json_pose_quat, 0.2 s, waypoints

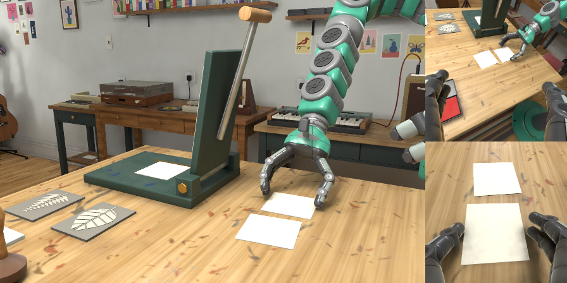R 616 -2 24, 44 56 -70, 84 -54 9, 90, tips 0 -54 146, 12 53 146, -12 52 147. L 556 307 230, 29 -75 -59, -89 -44 11, 126, tips 0 75 145, 12 -74 147, -12 -74 147. Camera 837 637 308, -10 -96 -26, -99 10 -1
{"right": {"position": [0.616, -0.002, 0.024], "rotation": [0.146, -0.801, -0.456, -0.360], "gripper": 0.090, "thumb": [0.000, -0.054, 0.146], "index": [0.012, 0.053, 0.146], "middle": [-0.012, 0.052, 0.147]}, "left": {"position": [0.556, 0.307, 0.230], "rotation": [0.281, 0.770, -0.449, 0.355], "gripper": 0.126, "thumb": [0.000, 0.075, 0.145], "index": [0.012, -0.074, 0.147], "middle": [-0.012, -0.074, 0.147]}}

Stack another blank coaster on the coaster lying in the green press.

{"right": {"position": [0.616, -0.002, 0.018], "rotation": [0.146, -0.801, -0.455, -0.361], "middle": [-0.012, 0.053, 0.147]}, "left": {"position": [0.556, 0.308, 0.230]}}
